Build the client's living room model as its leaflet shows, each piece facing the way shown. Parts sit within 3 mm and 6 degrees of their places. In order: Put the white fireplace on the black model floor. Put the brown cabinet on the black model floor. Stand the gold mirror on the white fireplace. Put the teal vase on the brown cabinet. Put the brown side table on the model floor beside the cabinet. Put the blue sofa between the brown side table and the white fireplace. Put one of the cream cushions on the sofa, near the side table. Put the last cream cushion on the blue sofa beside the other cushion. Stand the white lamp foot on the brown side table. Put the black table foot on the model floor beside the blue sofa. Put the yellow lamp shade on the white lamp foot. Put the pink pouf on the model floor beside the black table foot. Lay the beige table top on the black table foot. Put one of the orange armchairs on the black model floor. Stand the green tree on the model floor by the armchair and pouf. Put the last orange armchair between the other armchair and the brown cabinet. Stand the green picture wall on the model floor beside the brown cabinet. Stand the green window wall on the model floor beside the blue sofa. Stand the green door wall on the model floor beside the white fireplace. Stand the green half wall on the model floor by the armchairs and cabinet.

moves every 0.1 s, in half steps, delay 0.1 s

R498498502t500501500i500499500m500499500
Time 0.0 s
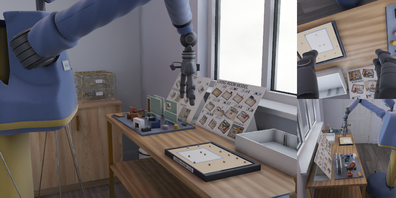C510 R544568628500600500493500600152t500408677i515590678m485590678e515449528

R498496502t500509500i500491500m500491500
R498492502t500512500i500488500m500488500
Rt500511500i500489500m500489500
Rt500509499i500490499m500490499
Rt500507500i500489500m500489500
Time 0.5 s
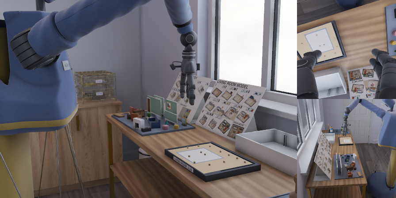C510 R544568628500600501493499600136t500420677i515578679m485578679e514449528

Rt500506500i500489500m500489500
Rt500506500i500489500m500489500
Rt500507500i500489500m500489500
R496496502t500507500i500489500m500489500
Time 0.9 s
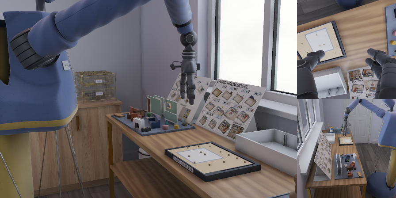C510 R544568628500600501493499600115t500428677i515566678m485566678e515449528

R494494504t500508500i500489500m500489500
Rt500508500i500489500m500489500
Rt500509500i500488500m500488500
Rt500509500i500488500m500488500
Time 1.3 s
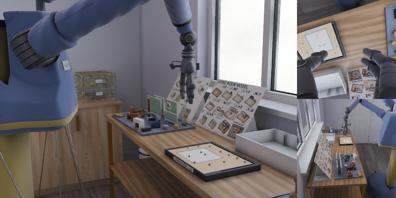C510 R543567628500600501493499600093t500437677i515553678m485553678e514448528

Rt500509500i500488500m500488500
Rt500509500i500488500m500488500
Rt500511500i500495500m500495500
R498498502t500511500i500494500m500494500
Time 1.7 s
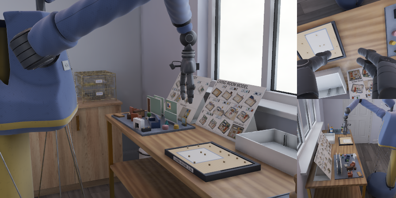C510 R543567628500600501493499600069t500448677i515539678m485539678e514448528

Rt500512500e506500502
Rt500503500i500499500m500499500e508496502
Rt500506499i500494499m500494499e510494502
R496502502i500499500m500499500e510494502
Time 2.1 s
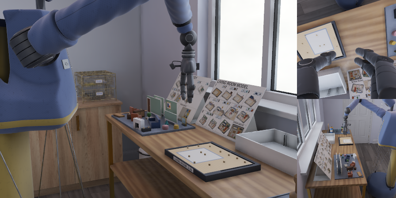C510 R543567628500600500493500600051t500460677i515534678m485534678e515447528

Rt500506499i500496499m500496499e512492503
Rt500512497i500493498m500493498e512490501
Rt500501500i500501500m500501500e512488503
Rt500499501i500503501m500503501e512490503
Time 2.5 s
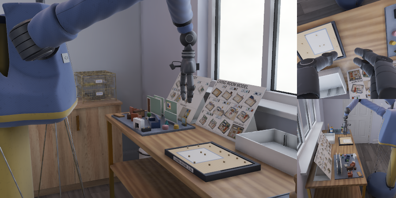C510 R543568628500600500493500600041t500466676i515530677m485530677e517445529

Rt500496502e512490503
Re512490503
Re512490503
Re512490503
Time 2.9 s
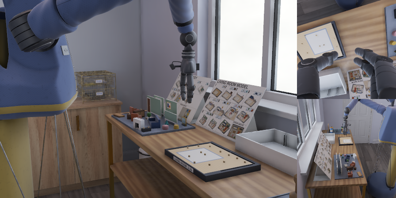C510 R543568628500600500493500600044t500465677i515532678m485532678e519441530

Re512490503
R498496502e512488503
Re512488505
Re510488504
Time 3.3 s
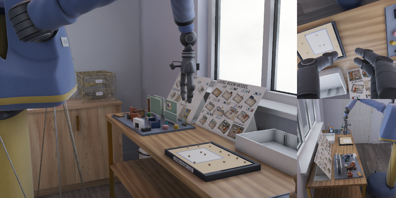C510 R543568628500600500493500600044t500465677i515532678m485532678e522438531

Re508492502
R496496502e506496500
Re504498500
hold
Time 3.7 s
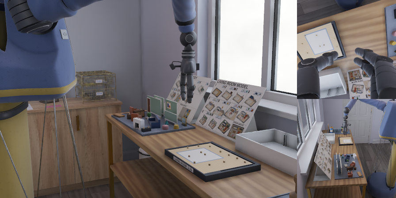C510 R543568628500600500493500600044t500465677i515532678m485532678e523435532

hold
hold
hold
B500502500
B500509502
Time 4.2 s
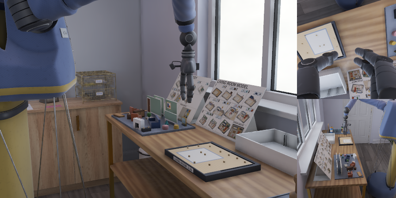C510 R543567628500600500493500600044t500465677i515532678m485532678e523435532

B499520505
B499531508
B498542511
B498551514
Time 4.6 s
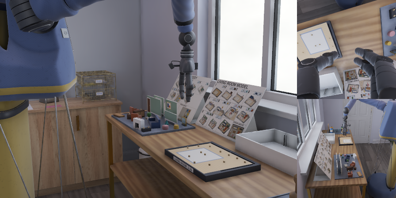C510 R542567638500600501491499600044t500465677i515532678m485532678e524435543

B497559516
B497563517
B497566517
B497567517
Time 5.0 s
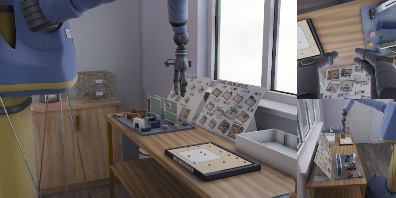C510 R538567670500600500487500599044t500465677i515532678m485532678e524435573

B497565517
B497561516
B498554515
B498546512
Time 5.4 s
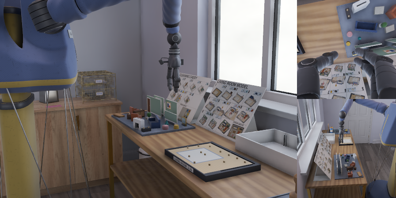C510 R532567705500600500482500598044t500465677i515532678m485532678e522435607

B499536509
B499525507
B499512504
hold
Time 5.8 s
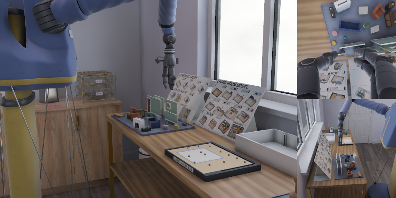C510 R527567726500600500479500598044t500465677i515532678m485532678e521435627

hold
hold
hold
hold
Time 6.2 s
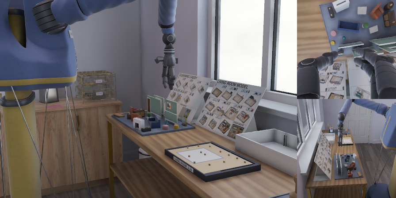C510 R527567726500600501479499598044t500465677i515532678m485532678e521435628

R488490499500490500500t500501500i500499500m500499500
R480482491500476500500t500506499i500495499m500495499
R469480487500462500500t500504500i500496500m500496500
R459484484500452500500t500506499i500495499m500495499
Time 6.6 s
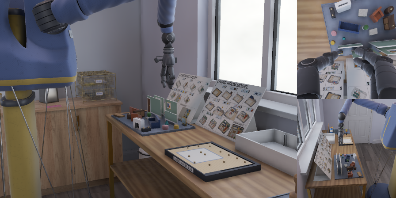C510 R525566726500600501471499596042t500467677i515531678m485531678e520433627

R453490484500444500500t500513496i500490497m500490497e493480488
R453494484500442502500t500500501i500500501m500500501e492480490
R455494484500442502500t500497501i500502501m500502501e492482490
R453496482500442502500e495488486
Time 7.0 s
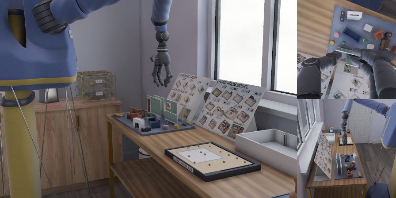C510 R516564722500600501436499577024t500477674i515524676m485524676e518428625

R453496482500442502500e495488488
R453498482500442502500e494488492
R453498484500442502500i500501500m500501500e494488494
R453498484500444502500e496492492
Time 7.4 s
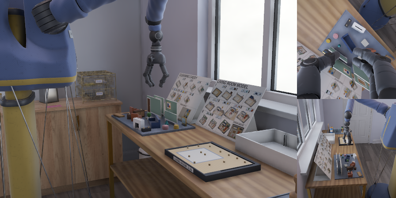C510 R507564718499600501410499543035t500470676i515528678m485528678e517425624

R453500482500444502500e496492496
R453504482500442502500
R453512484500442502500
R453520484500444502500
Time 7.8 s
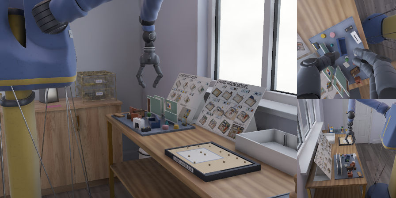C510 R497564714498600500400498501036t500470676i515529678m485529678e516422623

R459530484500450500500e506516510
R465540486500456500500e507518516
R468546491498464502500e513530517
R474548493500470502500e513540517
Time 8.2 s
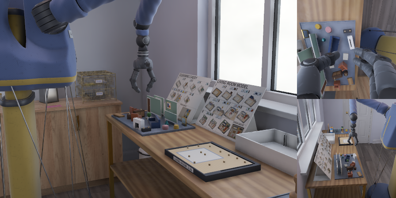C510 R489571710498600499407498464036t500470676i515529678m485529678e517424626

R478552493500476500500
R482552493500482500500
R486554495500488500500
R490554498500490500500
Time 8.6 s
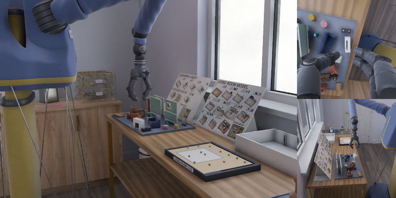C510 R484583709497600498415497447036t500470676i515529678m485529678e520433631

R492554500500492500500
R492554502500494498500e516566499
R494552502e517580485
R496546500e513570485
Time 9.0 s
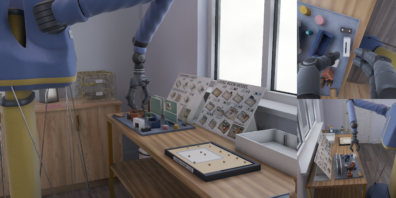C510 R483595708497600498419497442036t500470676i515529678m485529678e523444633

R498526500500500500500
hold
hold
hold
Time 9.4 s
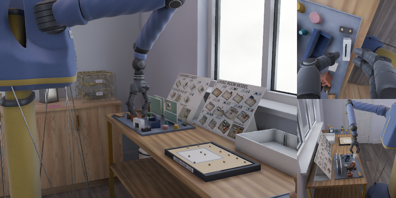C510 R483601708497600498419496442036t500470676i515529678m485529678e525453632

hold
hold
R498516500
R498536500
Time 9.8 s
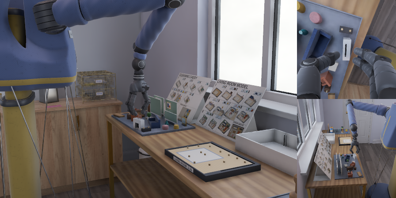C510 R483602708497600498419497442036t500470676i515529678m485529678e525453632

R496544500500498500500
R498542502
R496536502
R498526502e503542486
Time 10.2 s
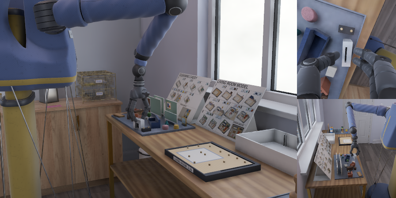C510 R483611708497600498420496441036t500470676i515529678m485529678e526461633

R498512500
R498502500
hold
Rt500504500i500496500m500496500
Rt500505500i500495500m500495500
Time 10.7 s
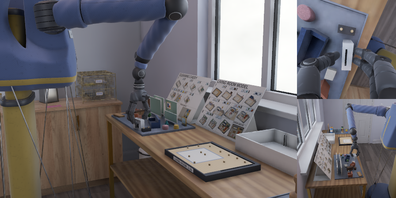C510 R483614708497600498419496441036t500470676i515529678m485529678e526466632

Ri500495500m500495500
Rt500505500i500495500m500495500
Rt500501500i500499500m500499500
Rt500504499i500497499m500497499
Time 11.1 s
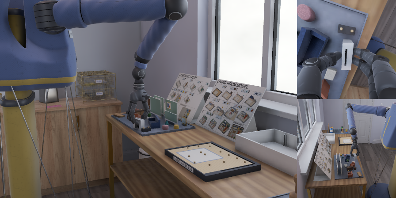C510 R483614708497600498419497441025t500476676i515524678m485524678e526466632

Rt500509497i500493498m500493498
Rt500514495i500489496m500489496
R498496502
R498486502t500513495i500489496m500489496
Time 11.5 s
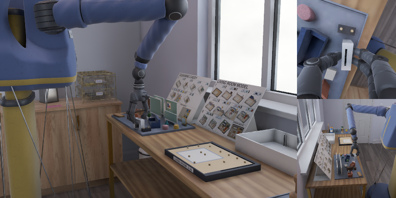C510 R483614708497600498419497441021t500478676i515522678m485522678e526466632

R498476502
R498472502i500489497m500489497
R498474500
R498484500
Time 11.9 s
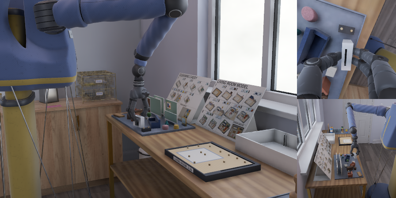C510 R483609708497600498419497441021t500478676i515521678m485521678e526464631

hold
R498498502
hold
hold
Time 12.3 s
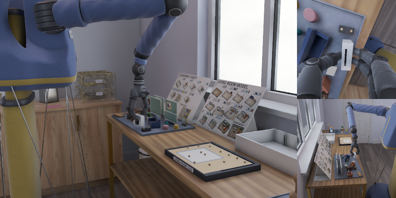C510 R483608708497600498419497441021t500478676i515521678m485521678e526462631

hold
R504480490500496500500
R513464477500490500500
R534468445500478500500e489462423
R556484416500466500500e483464393
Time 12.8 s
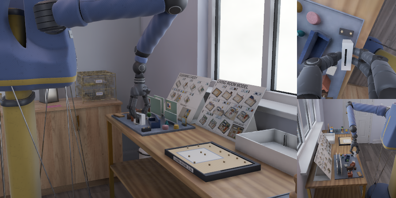C510 R484605705497600498422497438021t500478676i515521678m485521678e525459627

R566494399500460500500e475474379
R569496395500458500500e469478379
R569496397500456500500e465480386
R569496397498456498500e463482392
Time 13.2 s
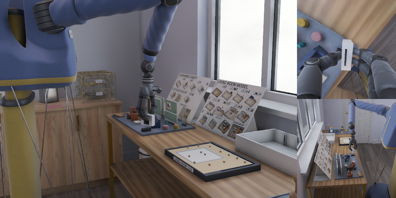C510 R498603685498600498442497419021t500478676i515521678m485521678e520453603

R569498397498458498500e459486394
R569496397500458500500e454486400
R569496397500456500500e454486408
R569496397498456498500e455488418
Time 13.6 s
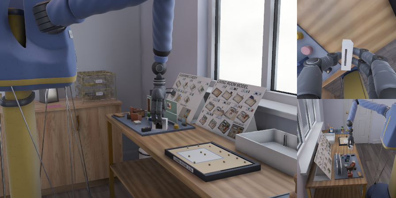C510 R513603662499600497470497405021t500478676i515521678m485521678e511449581

R566496399498458498500e457492428
R564498401498460500500e453510420
R566496403500460498500e444544404
R564498401500458498500e437576393
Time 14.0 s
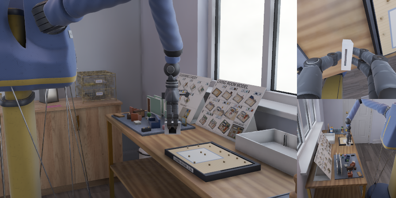C510 R528603640500600497501497400021t500478676i515521678m485521678e501447564

R564498401498458498500e436588401
R564498403498460498500e440588417
R551504422498468500500e454570442
R532508449498478500500e479540475
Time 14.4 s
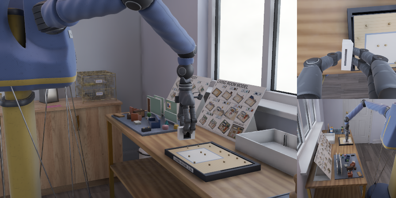C510 R542603618501600498532497405021t500478676i515521678m485521678e488464543

R517508477498488498500
hold
hold
hold
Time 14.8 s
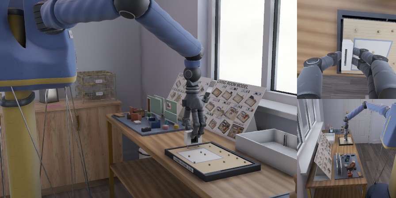C510 R547605611502600497541497409021t500478676i515521678m485521678e484468539

hold
hold
hold
R500496506
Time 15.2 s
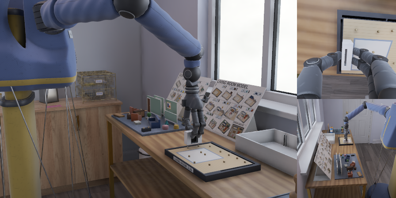C510 R547605610502600497541497409021t500478676i515521678m485521678e484468539

hold
hold
hold
R496500498
R494504496
